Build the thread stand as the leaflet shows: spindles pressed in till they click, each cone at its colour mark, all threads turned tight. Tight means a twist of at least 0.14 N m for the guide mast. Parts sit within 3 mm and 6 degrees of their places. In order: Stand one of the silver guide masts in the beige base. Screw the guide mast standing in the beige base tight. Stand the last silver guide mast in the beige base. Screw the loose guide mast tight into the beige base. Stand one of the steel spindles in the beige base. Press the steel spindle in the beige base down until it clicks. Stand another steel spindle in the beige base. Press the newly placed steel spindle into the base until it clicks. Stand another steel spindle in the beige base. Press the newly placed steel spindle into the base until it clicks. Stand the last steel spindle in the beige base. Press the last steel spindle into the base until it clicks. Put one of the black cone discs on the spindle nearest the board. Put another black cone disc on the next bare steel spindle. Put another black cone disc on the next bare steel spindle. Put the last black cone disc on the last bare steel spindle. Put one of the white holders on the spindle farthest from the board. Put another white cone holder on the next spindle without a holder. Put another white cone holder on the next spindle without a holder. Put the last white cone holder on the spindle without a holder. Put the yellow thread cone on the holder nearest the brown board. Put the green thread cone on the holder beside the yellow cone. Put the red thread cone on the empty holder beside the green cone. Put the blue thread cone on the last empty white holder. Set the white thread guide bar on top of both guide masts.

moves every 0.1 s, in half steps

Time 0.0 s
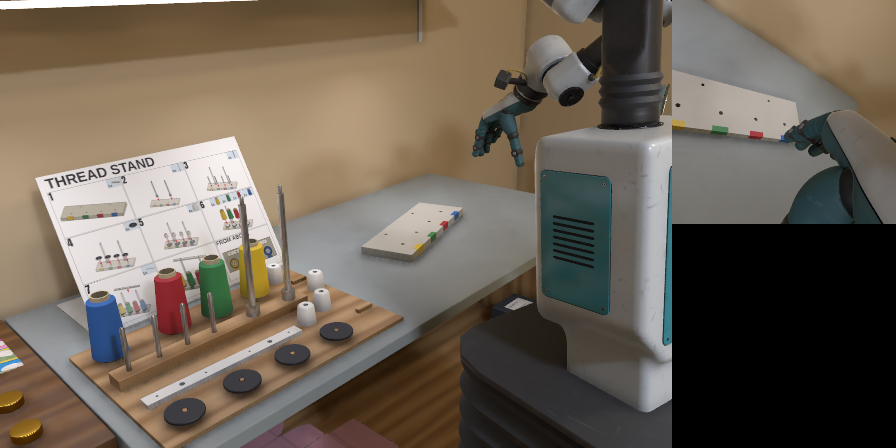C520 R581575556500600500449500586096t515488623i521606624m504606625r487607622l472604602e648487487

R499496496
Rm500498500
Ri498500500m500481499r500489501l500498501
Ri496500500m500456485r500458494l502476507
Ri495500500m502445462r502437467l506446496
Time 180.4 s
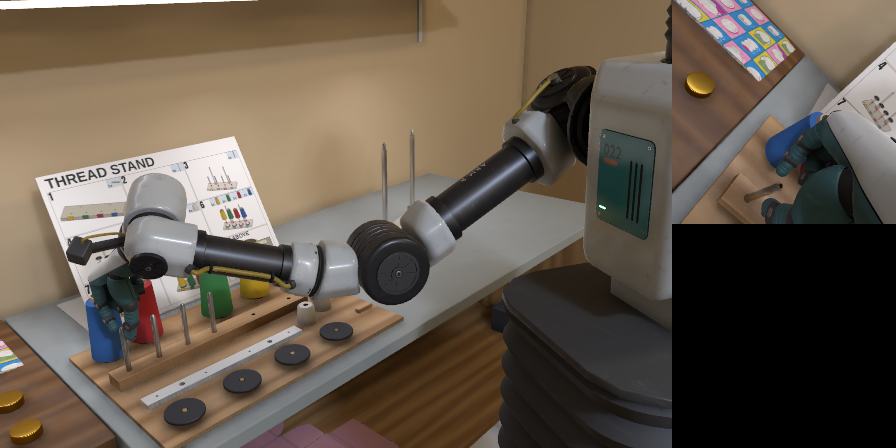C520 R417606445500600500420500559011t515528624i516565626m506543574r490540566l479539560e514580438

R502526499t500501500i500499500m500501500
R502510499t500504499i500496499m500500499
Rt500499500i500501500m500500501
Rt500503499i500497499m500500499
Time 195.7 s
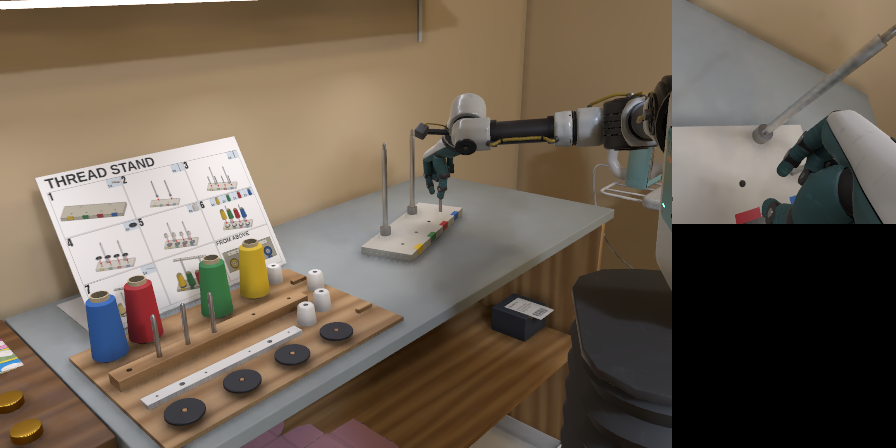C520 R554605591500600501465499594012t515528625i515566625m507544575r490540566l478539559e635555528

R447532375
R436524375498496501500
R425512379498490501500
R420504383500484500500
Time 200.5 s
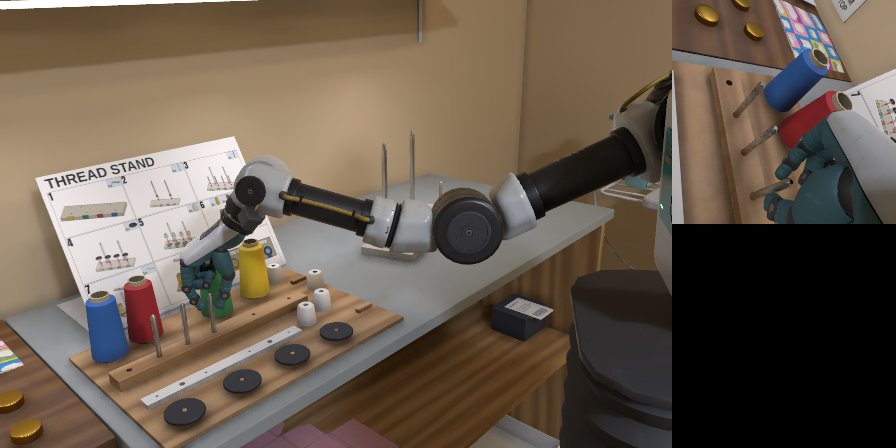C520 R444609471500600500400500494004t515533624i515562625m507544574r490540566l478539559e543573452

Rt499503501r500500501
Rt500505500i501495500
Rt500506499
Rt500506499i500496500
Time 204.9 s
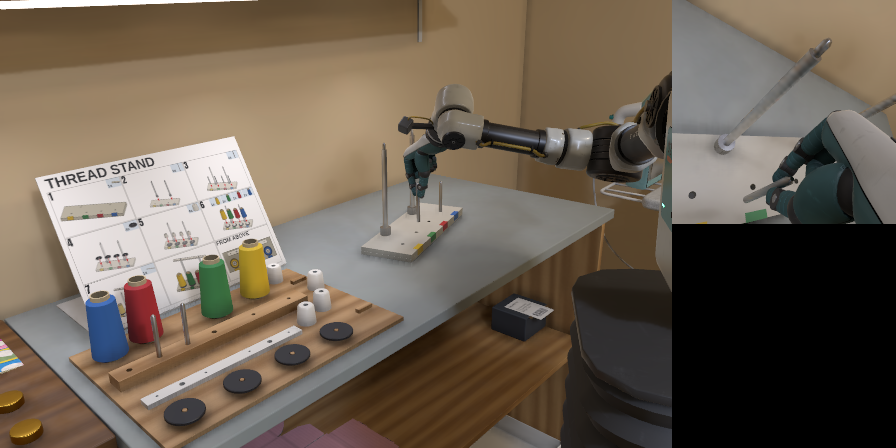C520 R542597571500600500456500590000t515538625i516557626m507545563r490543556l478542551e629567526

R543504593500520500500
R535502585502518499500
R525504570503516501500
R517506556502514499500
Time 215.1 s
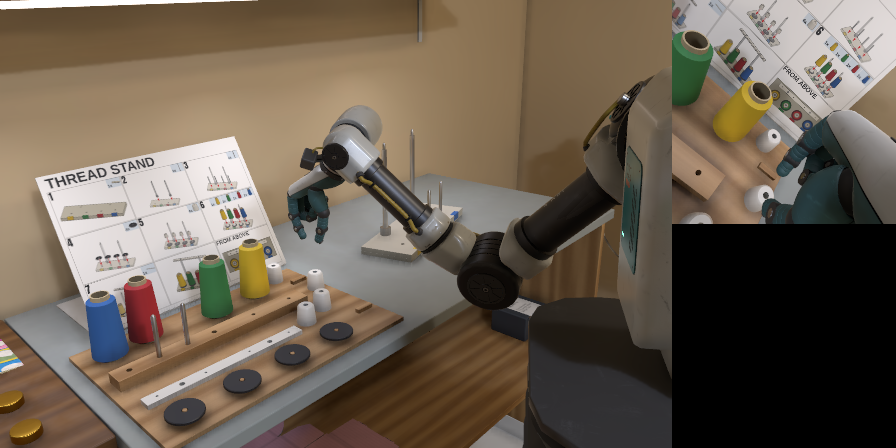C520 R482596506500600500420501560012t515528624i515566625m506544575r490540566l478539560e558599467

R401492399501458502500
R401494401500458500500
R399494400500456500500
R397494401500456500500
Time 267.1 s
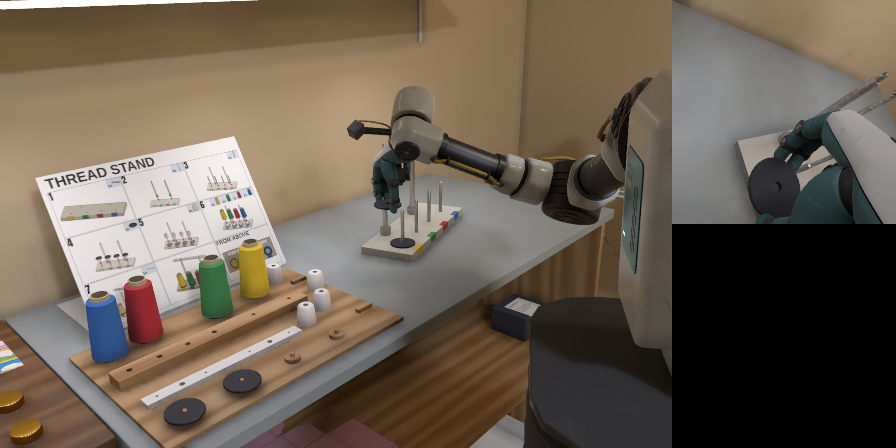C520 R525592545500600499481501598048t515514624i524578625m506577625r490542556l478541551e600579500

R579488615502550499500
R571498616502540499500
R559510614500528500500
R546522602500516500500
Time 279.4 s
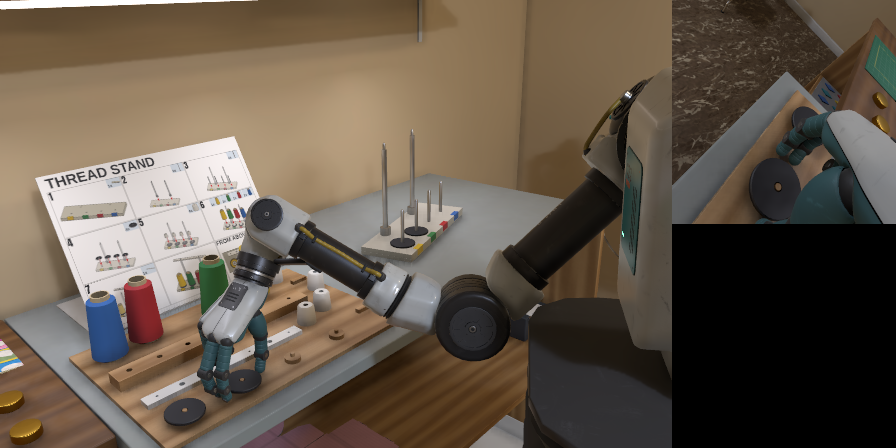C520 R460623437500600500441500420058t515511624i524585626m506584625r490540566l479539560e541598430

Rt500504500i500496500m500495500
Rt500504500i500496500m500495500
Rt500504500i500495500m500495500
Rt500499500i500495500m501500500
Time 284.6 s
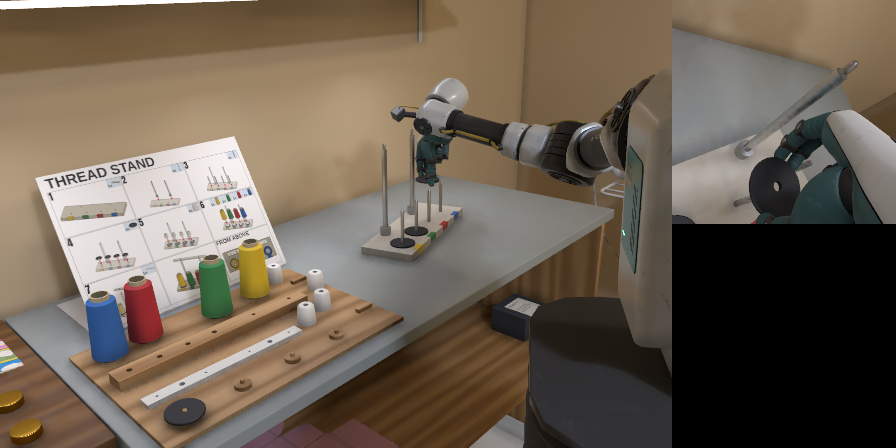C520 R551596596500600500491500600049t515515624i524579625m506578625r490542556l478542550e602563507

R506524498500506500500
R503508497
hold
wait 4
R502494495
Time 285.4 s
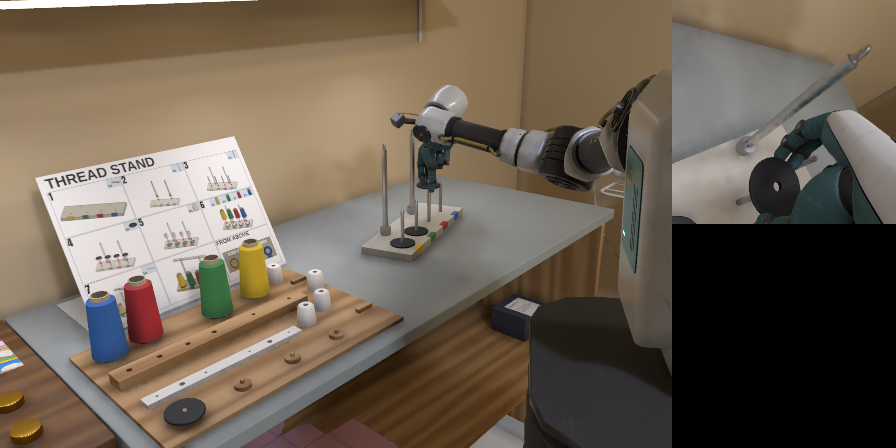C520 R551600597500600500494500600049t515515624i524579625m506578625r490542556l478542550e601565507

hold
hold
hold
R502502495t502515498r500501500
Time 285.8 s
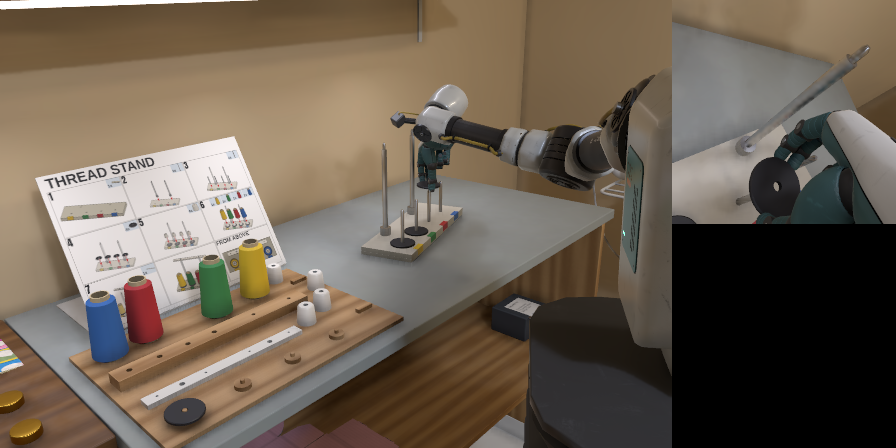C520 R551599597500600500494500600049t515515624i524579625m506578625r490542556l478542550e601565507

R504510494
R504512494
R502510495
hold
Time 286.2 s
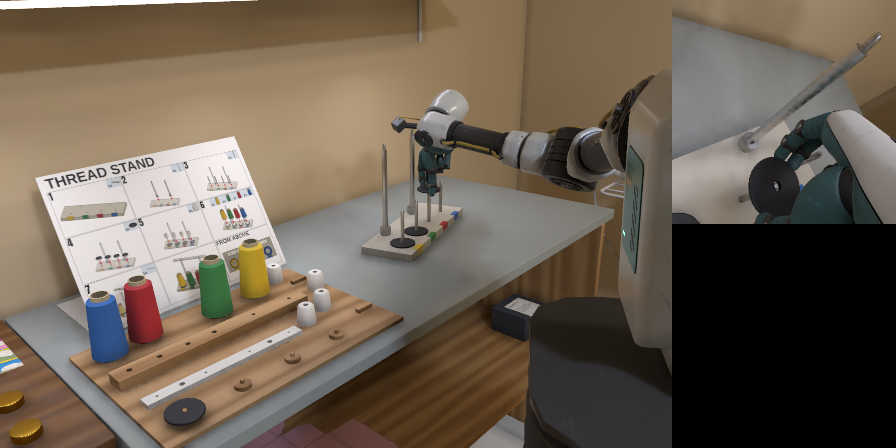C520 R552602596500600500494500600049t516515624i524579625m506578625r490543556l478542550e602565507

hold
hold
R500510496
R500526496
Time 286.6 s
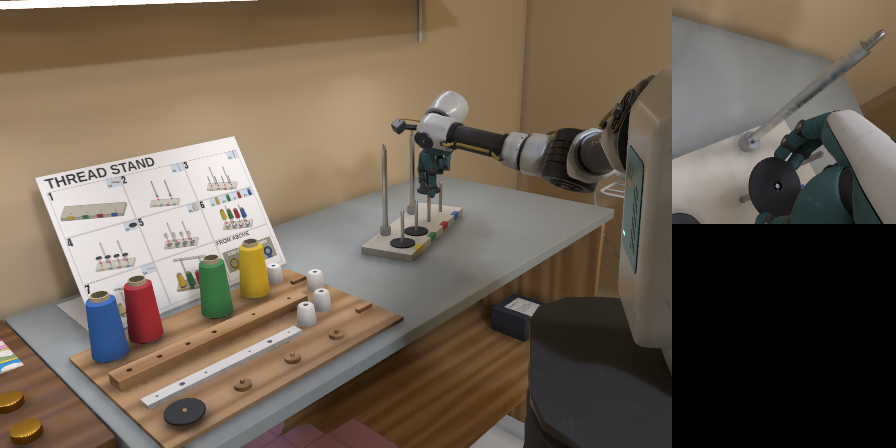C520 R552604597500600500494500600049t516515624i524579625m506578625r490543556l478542550e602566506

R500548496
R500558496
R500562496
R500554496
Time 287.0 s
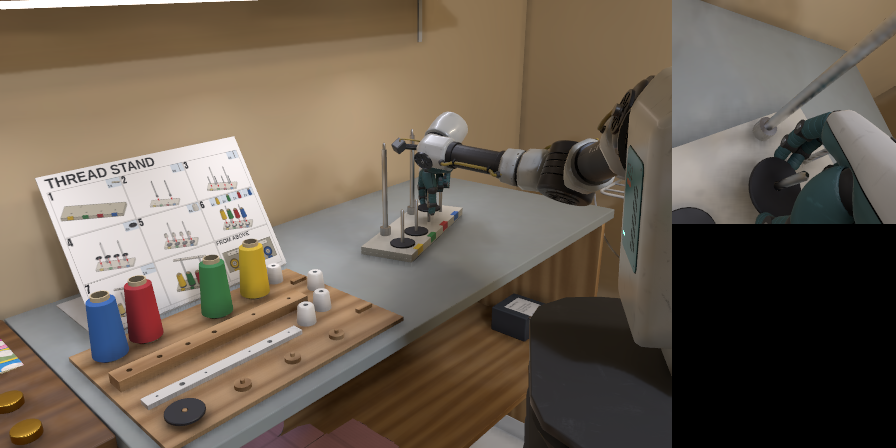C520 R552615597500600500494500600049t516515624i524579625m506578625r490543556l478542550e600571504

R500538496
R500524496t501511499i500495500m500494499
Rt500504500i500498500m500498500
Rt500499500i500501500m500501500
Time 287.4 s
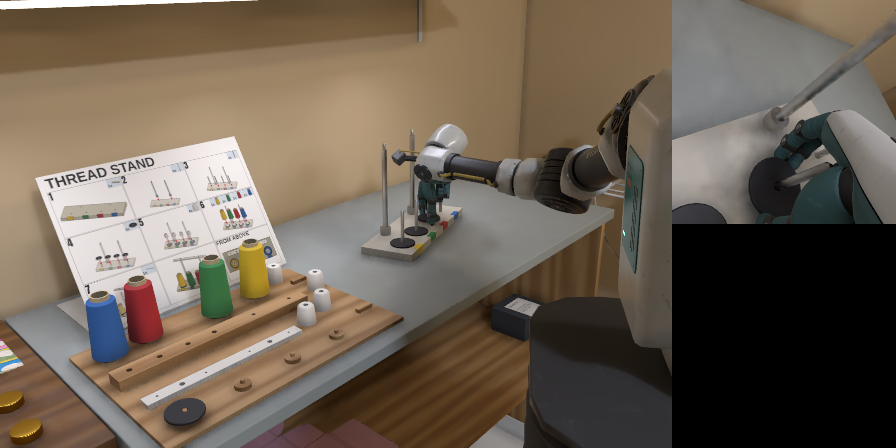C520 R552620597500600500494500600050t515514625i524580625m506579626r490543556l478542550e598574503

Rt500497500i500503500m500503500
R502496495t501495500i500505500m500505500
Rt500493500i500507500m500507500r500498504l500498504
Rt500495500i500504500m500505500r500499504l500499503
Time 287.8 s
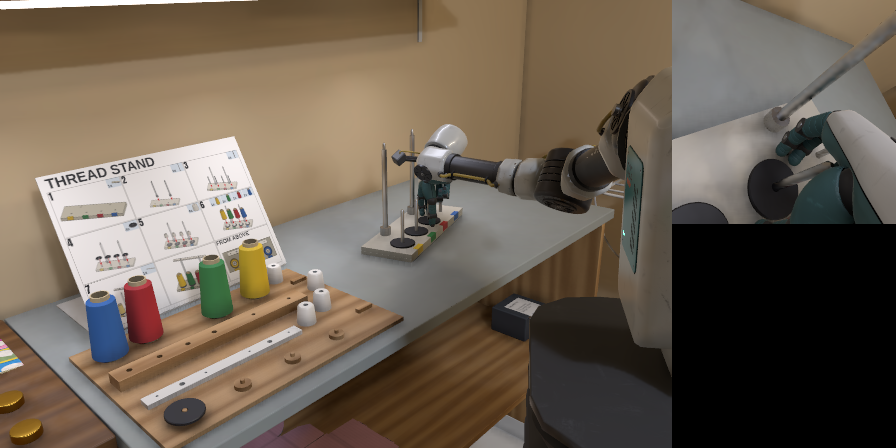C520 R551620596500600500494500600062t515508625i524586626m506586626r490542558l478541553e598574503

Rr500498507l501498505
Rl501499503
Rr500499505
Rr500500502l500500502
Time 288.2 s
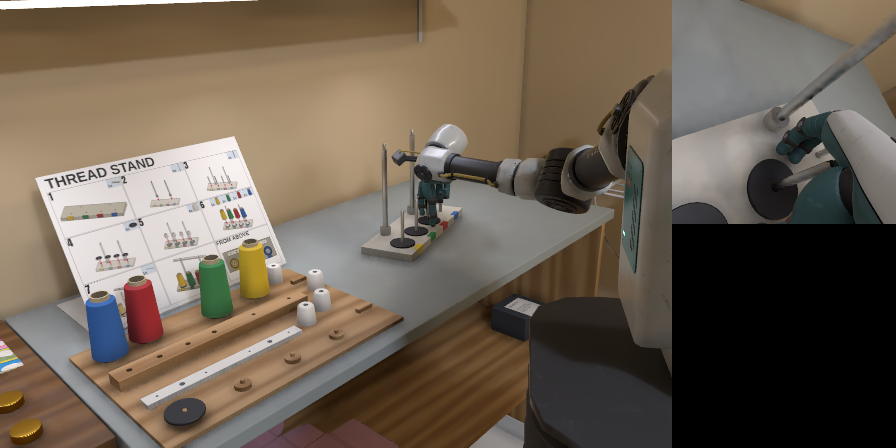C520 R552620596500600500494500600065t515507625i524587625m506587626r490540565l478539556e598574503

Rr500500502
Rl500500502
hold
R500486496l501500502
R500468496
R500442496
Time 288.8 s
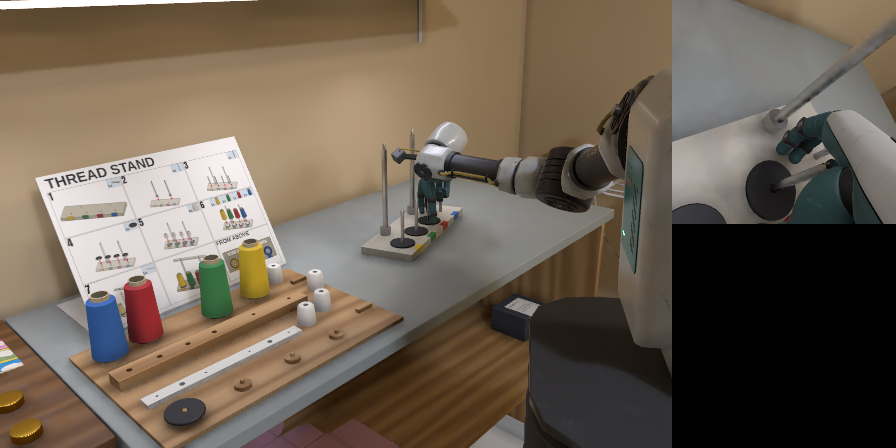C520 R551618596500600500494500600065t515507625i524587625m506587626r490540566l479539559e599573503

R503420497
R503410497
R503416497
R502436493500498500500t500497500i500503500m500503500
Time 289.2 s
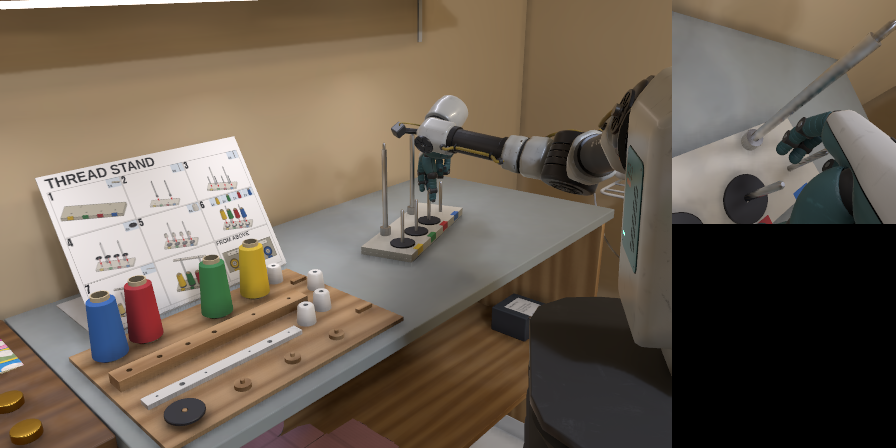C520 R552603597500600500494500600065t515507625i524587625m506587626r490540566l479539560e602566506

R499456492500494500500
R493462483500488500500
R483450472500484500500
R464432458500482500500
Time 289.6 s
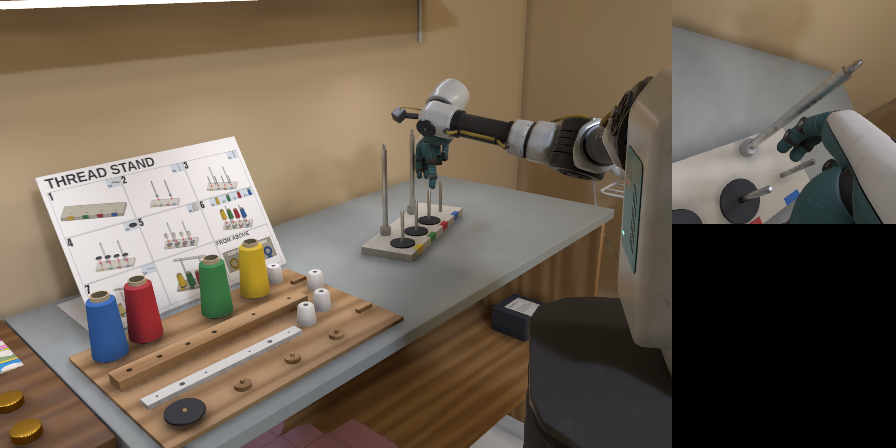C520 R550595594500600500487500599070t515504625i524589626m506590626r490540566l479539560e606560508

R443416447500478500500
R424412442498474501500
R412418444498472501500
R401428444500468500500
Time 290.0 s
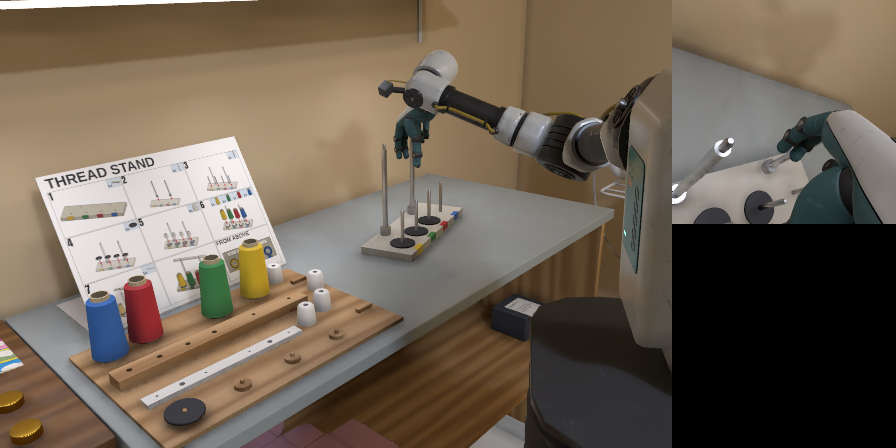C520 R536579584500600500471500596070t515504625i524589626m506590626r490540566l479539560e597562508

R390438444500464500500
R384448440500458500500
R378460434500454500500
R380470429502452499500
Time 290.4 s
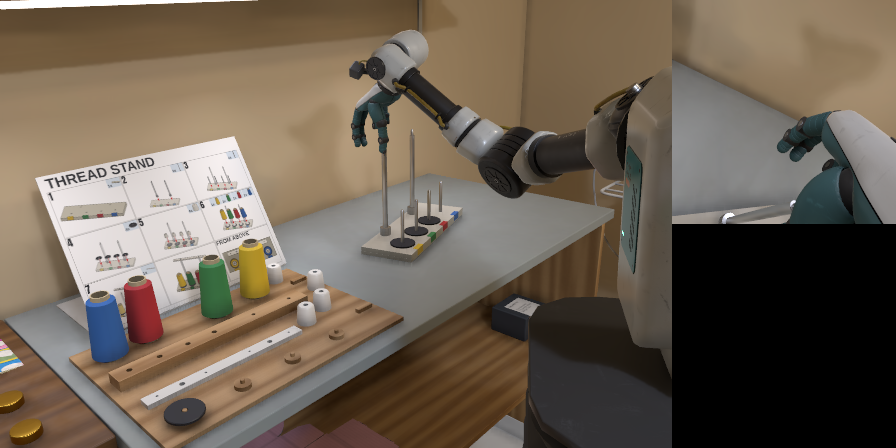C520 R514569573500600500446500584070t515504625i524589626m506590626r490540566l479539560e572565503

R382480422500450500500
R386488416500450500500
R392496409500448500500
R395504401500448500500
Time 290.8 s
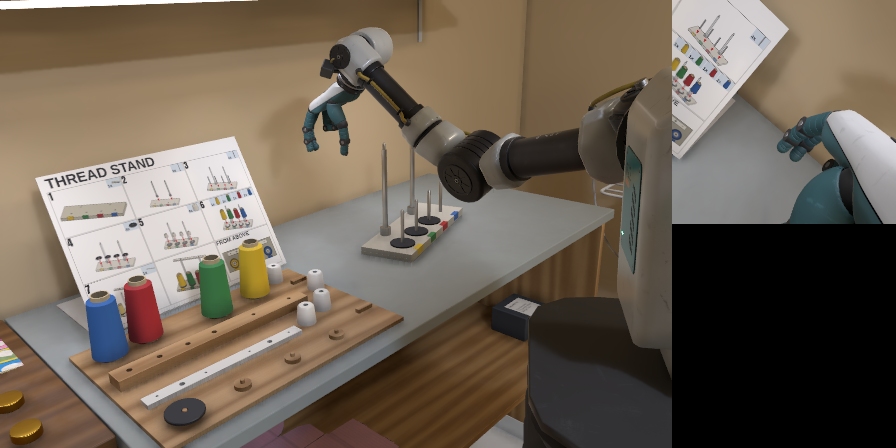C520 R491567557501600500421500561070t515504625i524589626m506590626r490540566l479539560e554563495

R404508396501448502500
R407512388501448502500
R416516384500450500500
R423520380498450501500
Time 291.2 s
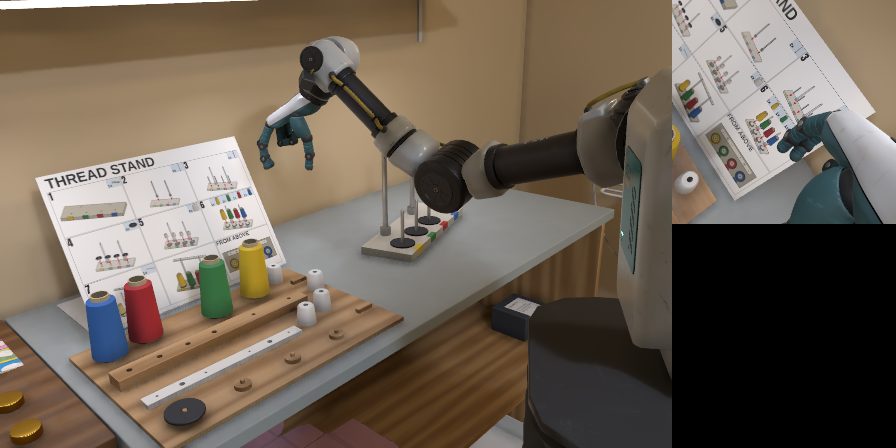C520 R474569539500600501406500534070t515504625i524589626m506590626r490540566l479539560e543565485

R430522375498450501500
R435524373498452501500
R441526371500452500500
R447528368500452500500
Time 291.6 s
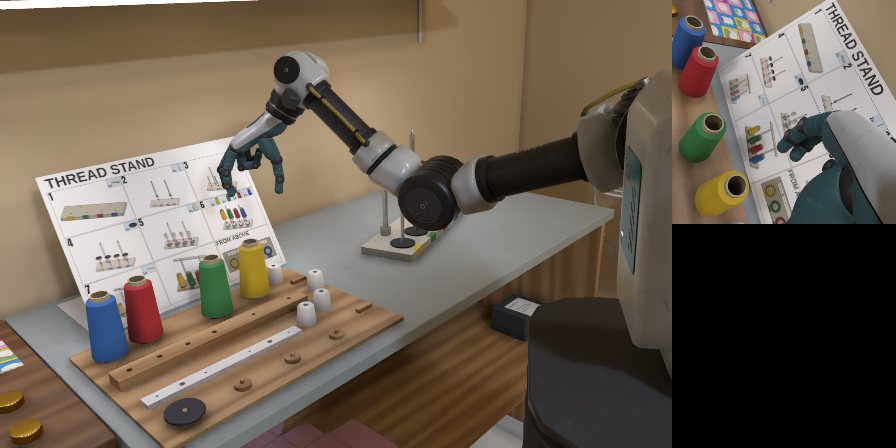C520 R459575512500600500400500498070t515504625i524589626m506590626r490540566l479539560e536569474

R452530364500452500500
R459530366498454501500
R462532364498454501500
R469536364500454500500
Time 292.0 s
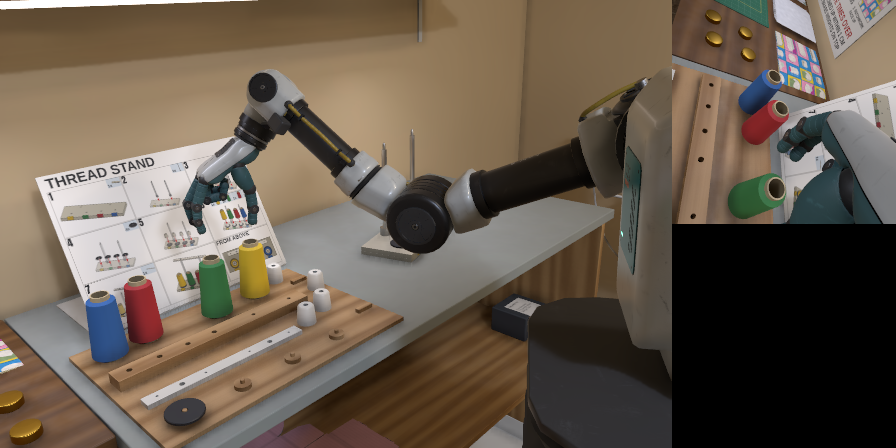C520 R450582486500600500406500466070t515504625i524589626m506590626r490540566l479539560e530573461

R472538363500454500500
R476540361500454500500
R481542364498454501500
R486548364500452500500
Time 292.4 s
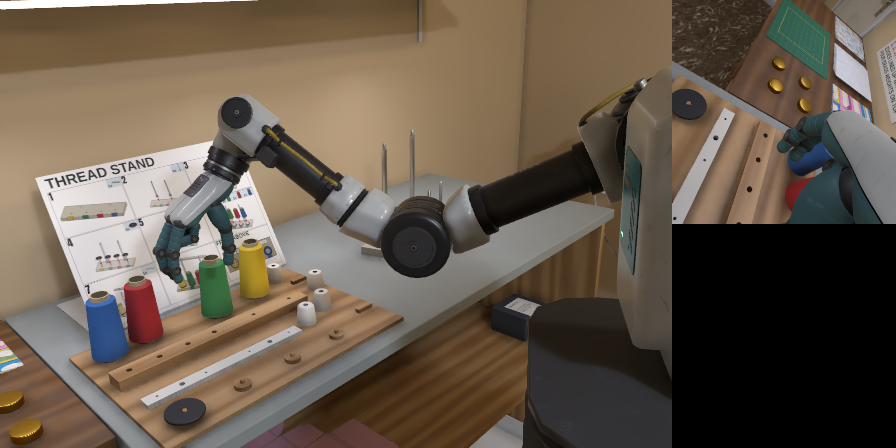C520 R444590459500600500421500438070t515504625i524589626m506590626r490540566l479539560e526576446

R491552366500450500500
R495552371500450500500
R499560376498450501500
R502562390498452501500
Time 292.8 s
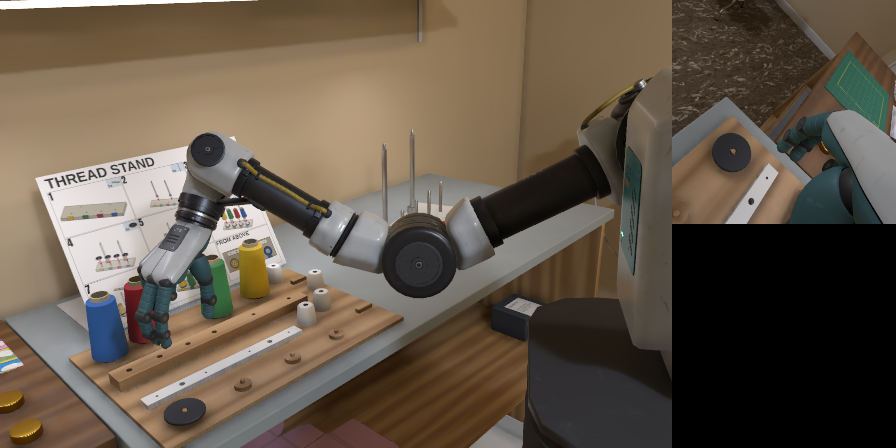C520 R443602434500600500446500416070t515504625i524589626m506590626r490540566l479539560e524576433

R505560414500458500500
R505550442500466500500
R504538466500476500500
R503524486498486501500
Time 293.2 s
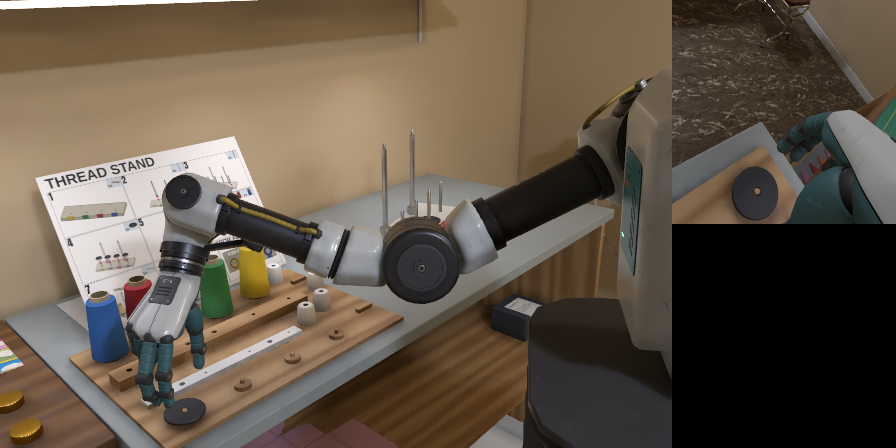C520 R444613421501600500469500405070t515504625i524589626m506590626r490540566l479539560e523574427

hold
R502500499501498502500
hold
hold
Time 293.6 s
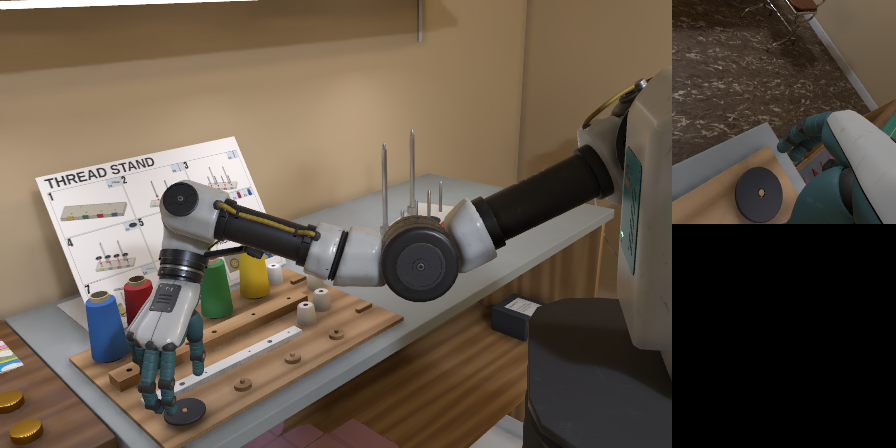C520 R444614421500600500471500404070t515504625i524589626m506590626r490540566l479539560e523574427

hold
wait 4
R499508498
R499520498
R502532499
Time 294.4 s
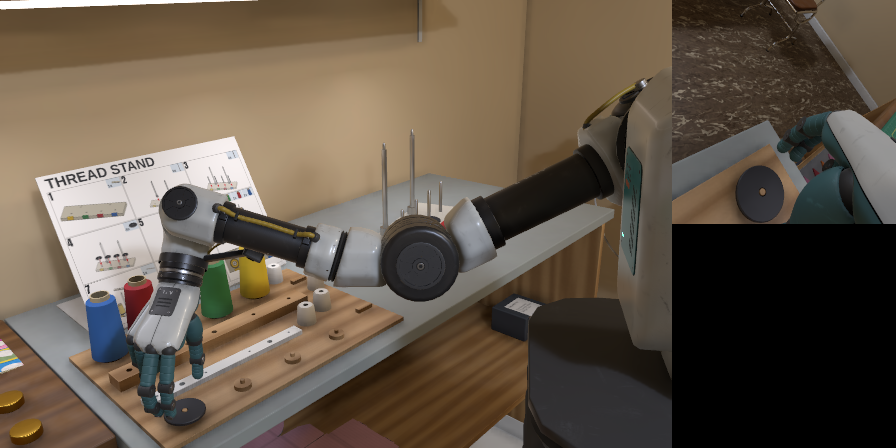C520 R443616421500600500471500404070t515504625i524589626m506590626r490540566l479539560e523574427

R502536499
R502530499t500505500i500498500m500498499l500500499
R501520497t500503500i500497500m500497500l500499500
Rt500505500m500497500l500500499
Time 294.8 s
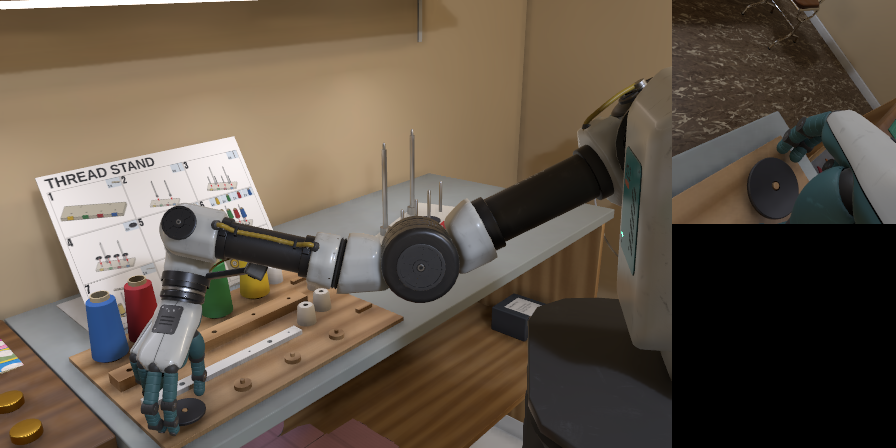C520 R443622421500600500471500404066t516507625i524588625m506588625r490540566l479539559e524575428

Rt500499500i499500500m500499500l500500501
Rt500505500i500497500m500497500r500500499l500500499
Rt499503500i500496500m500495500r500500501l500500501
Rt499504500i500495500m500495500r500500501
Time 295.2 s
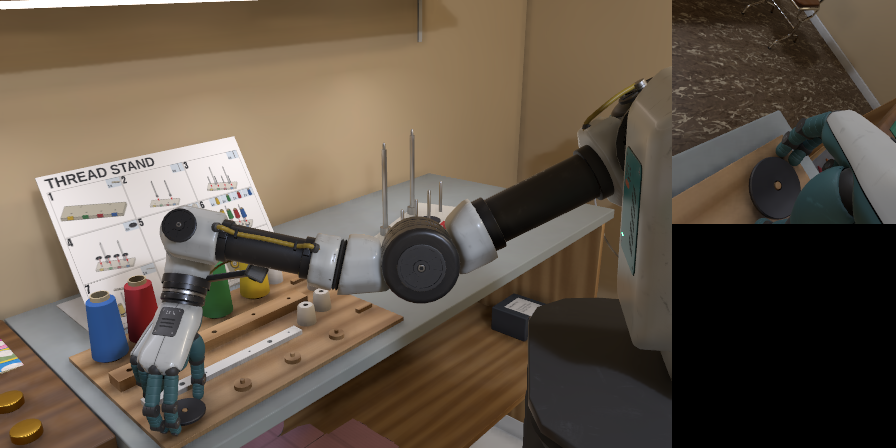C520 R443623421500600500471500404058t515511625i524584625m506583625r490540566l478539560e524575428

Rt500504500i500495500m500495500
Ri500495500m500495500
Rt500503500i500495500m500495500r500500499
Rt500499500i500499500m500499500
